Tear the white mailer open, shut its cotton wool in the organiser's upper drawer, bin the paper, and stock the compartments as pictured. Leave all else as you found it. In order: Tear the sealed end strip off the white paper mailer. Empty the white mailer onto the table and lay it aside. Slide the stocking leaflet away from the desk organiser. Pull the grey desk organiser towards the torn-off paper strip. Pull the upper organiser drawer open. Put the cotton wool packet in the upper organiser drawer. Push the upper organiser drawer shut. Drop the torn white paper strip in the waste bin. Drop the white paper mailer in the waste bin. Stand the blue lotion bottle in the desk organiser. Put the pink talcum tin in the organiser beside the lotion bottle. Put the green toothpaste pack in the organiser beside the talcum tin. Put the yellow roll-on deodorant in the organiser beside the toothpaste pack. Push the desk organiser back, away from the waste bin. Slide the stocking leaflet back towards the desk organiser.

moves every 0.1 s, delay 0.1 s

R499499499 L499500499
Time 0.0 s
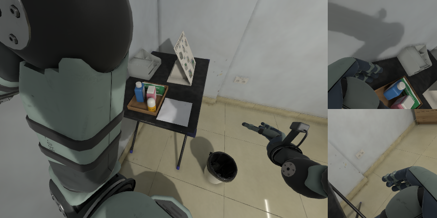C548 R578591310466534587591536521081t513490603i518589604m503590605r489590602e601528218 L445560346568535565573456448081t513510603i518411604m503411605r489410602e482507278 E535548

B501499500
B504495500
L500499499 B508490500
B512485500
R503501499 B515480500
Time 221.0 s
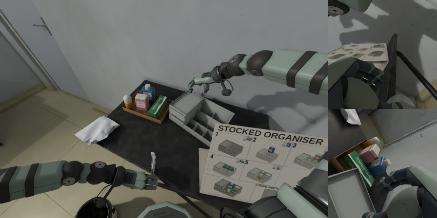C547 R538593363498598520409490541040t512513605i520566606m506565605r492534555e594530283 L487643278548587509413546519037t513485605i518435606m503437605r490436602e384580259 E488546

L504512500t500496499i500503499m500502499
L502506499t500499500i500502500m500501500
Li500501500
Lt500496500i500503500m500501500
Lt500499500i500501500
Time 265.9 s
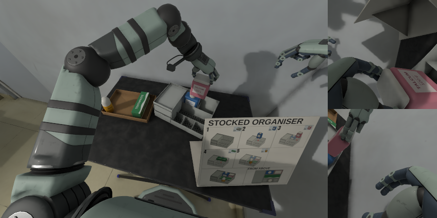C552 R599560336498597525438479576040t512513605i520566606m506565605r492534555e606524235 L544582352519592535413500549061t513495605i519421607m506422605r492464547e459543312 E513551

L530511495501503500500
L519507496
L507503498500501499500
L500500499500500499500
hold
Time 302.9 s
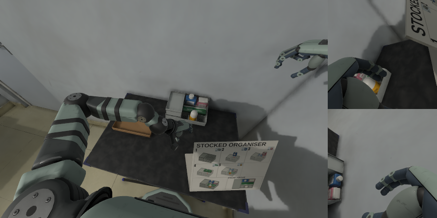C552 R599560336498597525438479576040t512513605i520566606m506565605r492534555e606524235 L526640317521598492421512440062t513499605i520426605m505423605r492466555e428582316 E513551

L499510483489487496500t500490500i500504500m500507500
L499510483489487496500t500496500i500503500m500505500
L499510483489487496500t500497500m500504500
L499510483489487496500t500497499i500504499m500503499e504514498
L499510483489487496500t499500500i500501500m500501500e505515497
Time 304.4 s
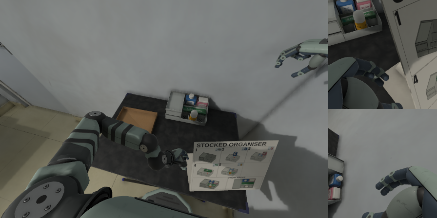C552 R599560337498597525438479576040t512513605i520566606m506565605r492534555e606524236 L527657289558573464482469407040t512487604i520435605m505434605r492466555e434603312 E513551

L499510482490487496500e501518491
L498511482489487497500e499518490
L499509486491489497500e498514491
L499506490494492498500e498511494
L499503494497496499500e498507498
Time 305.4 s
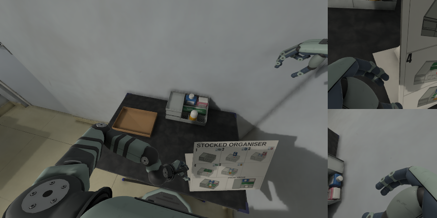C552 R599560337498597525438479576040t512513605i520566606m506565605r492534555e606524236 L529663280571562467502451413038t512486605i520435605m505435605r492466555e435615307 E513551

L518505500t500495500i500504500m500505500
L516505500t500496500i500504500m500505500
L513505499t500496500i500504500m500505500
L507503499t500496500i500504500m500505500
L502500499t500496500i500504500m500505500
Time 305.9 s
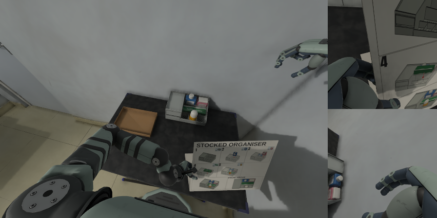C552 R599560337498597525438479576040t512513605i520566606m506565605r492534555e606524236 L538666280571562467502451413024t513479605i520443605m505443605r492466555e444617307 E513551

Lt500496500i500504500m500506500
Lt500496500i500504500m500506500
Lt500495500i500504500m500506500
Lt500495500i500504500m500506500
Lt500495500i500504500m500506500
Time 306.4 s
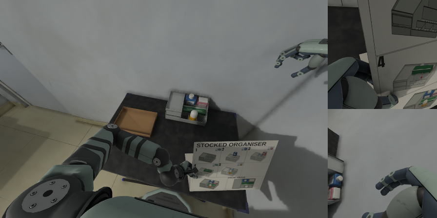C552 R599560337498597525438479576040t512513605i520566606m506565605r492534555e606524236 L539666280571562467502451413010t513473605i520449605m505452606r492466555e445617307 E513551

L499500500t500500499i500505500m500505499
L497499504t500501499i500505500
L495499509500501500500i500505500m500502500
L492499514500503499500t500499500i500504500m500499500e483491504
L489499518500504499500t500492499i499501499m500502499e478489504
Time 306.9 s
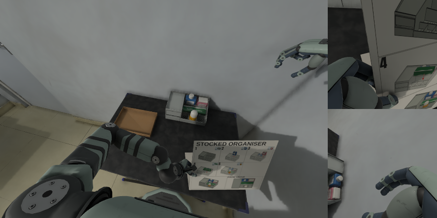C552 R599560337498597525438479576040t512513605i520566606m506565605r492534555e606524236 L537666282571562466501451413005t513474604i520456605m505458605r492466555e443616307 E513551

L485499523500504500500t501484495i498504497m499506496r500500498e475486504
L481499528500505500500t502478492i498507496m499509495e472484503
L477499530500506500500t502480491m499510494r500500498e468483501
L474499530500506500500i498507497m499511494r500500498
L471499528499506500500t502481492r500500498
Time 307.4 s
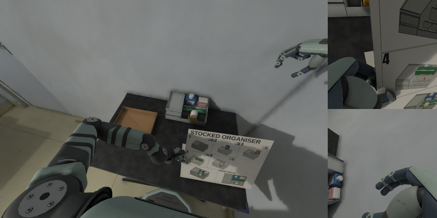C552 R599560337498597525438479576040t512513605i520566606m506565605r492534555e606524236 L528666296567562459492451413000t513468604i519458604m505458605r492466553e429608309 E513551

L469500525499506500500m500512494r500500498
L468500522500505500500i499507497r500500498
L467499519500505500500
L468499516500505500500r500500498e475489489
L470499513500505500500e478491489
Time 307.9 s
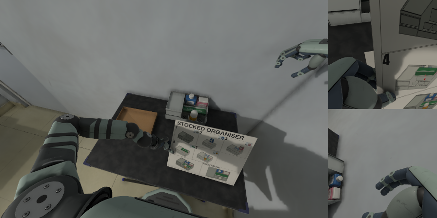C552 R599560337498597525438479576040t512513605i520566606m506565605r492534555e606524236 L511666309562562452483451415000t512469604i519458604m505458605r492466550e413599306 E513551

L473499509500504500500e482492490
L477499506500504500500m499512493r500499499
L483499504
L489500502500502500500
L494500501r499499499
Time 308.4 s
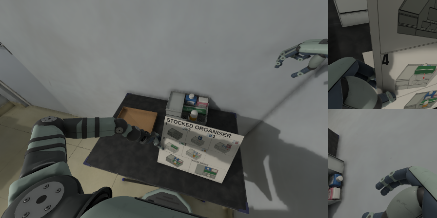C552 R599560337498597525438479576040t512513605i520566606m506565605r492534555e606524236 L499666313559562448478451416000t513469604i519458604m506459605r492465548e403595300 E513551

L498499500
hold
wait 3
L501500499
hold
hold
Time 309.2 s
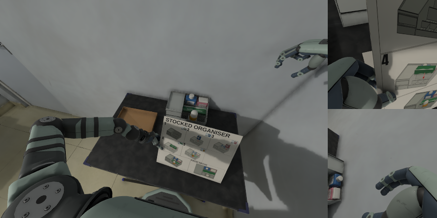C552 R599560337498597525438479576040t512513605i520566606m506565605r492534555e606524236 L499666314559562448477451416000t513469604i519458604m506459605r491464547e403595300 E513551

hold
Lt501490497i499503499m499506497
Lt500501500i500501500m500501500
Li500499500m500499500
hold
Lt500500499i500498500m500499500
Lm500499500
Lt500504500i500495500m500494500
Lt500508500i501490500m500488499r500501504
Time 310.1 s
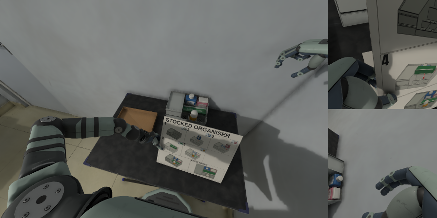C552 R599560337498597525438479576040t512513605i520566606m506565605r492534555e606524236 L499666314559562448477451416003t513472604i519456604m506456606r491464547e403595300 E513551

Lt500511501i501487501m500485500r501502505
Lt500511501i501486501m500486500r501502506
Lt500511500i500487501m500488500r500501504
Lt500512500i500488500m500489500r500500503
Lt500512500i500488500m500489500
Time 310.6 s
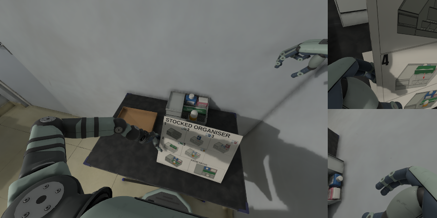C552 R599560337498597525438479576040t512513605i520566606m506565605r492534555e606524236 L499666314559562448477451416038t513487604i520437605m506436605r492467554e403595300 E513551

Lt500512500i500488500m499489500
Lt500511500i500489500m499489500
Li500492500m500492500
Lt500503500
Lt500499500
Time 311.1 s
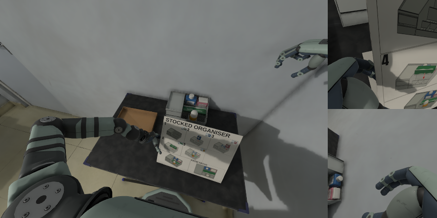C552 R599560337498597525438479576040t512513605i520566606m506565605r492534555e606524236 L499666314559562448477451416070t512503605i520420605m505420605r492466555e403595300 E513551

Lt500499500
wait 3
L494497500
L484494504
L475492506
L472491506501499500500
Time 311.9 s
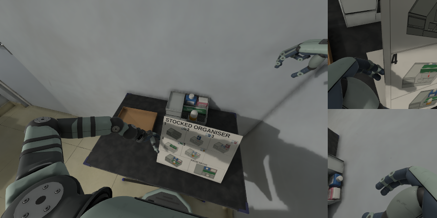C552 R599560337498597525438479576040t512513605i520566606m506565605r492534555e606524236 L494665315559562448477451416070t512502605i520419605m506420605r492466555e401593298 E513551

L468490506503498502500
L463489505506497504500
L459487503509496505500
L456487501511495506500
L454486501512494507500
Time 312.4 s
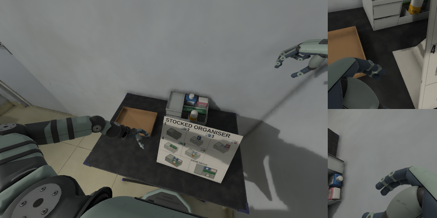C552 R599560337498597525438479576040t512513605i520566606m506565605r492534555e606524235 L475659318557571458485459410070t512502605i520419605m506420605r492466555e389585287 E513551

L453486501512494507500
L454487502512495507500
L454488502512495507500
R500500499 L454488501512494507500
L455487501513494506500e493485459
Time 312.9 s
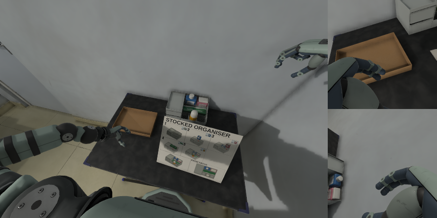C552 R599560337498597525438479576040t512513605i520566606m506565605r492534555e606524236 L449653321550585483499480402070t512502605i520419605m506420605r492466555e378577264 E513551

L460488501511495506500
L469491500508496505500
L481494500505497503500
L492498500
L499499500501500500500
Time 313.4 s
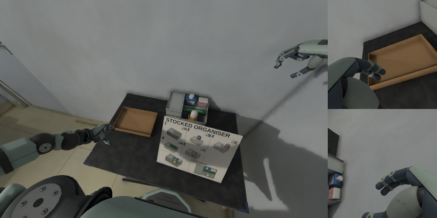C552 R599560337498597525438479576040t512513605i520566606m506565605r492534555e606525236 L432649322543590500508496400070t512502605i520419605m506420605r492466555e376571247 E513551

hold
hold
hold
hold
L500500499
hold
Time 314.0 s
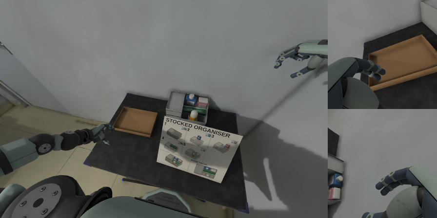C552 R599560337498597525438479576040t512513605i520566606m506565605r492534555e606524236 L432649322544590500507497400070t512502605i520419605m506420605r492466555e376571246 E513551

hold
hold
hold
hold
hold
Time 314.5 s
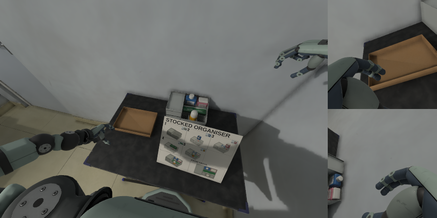C552 R599560337498597525438479576040t512513605i520566606m506565605r492534555e606524236 L432649322544590500507497400070t512502605i520419605m506420605r492466555e376571246 E513551

done
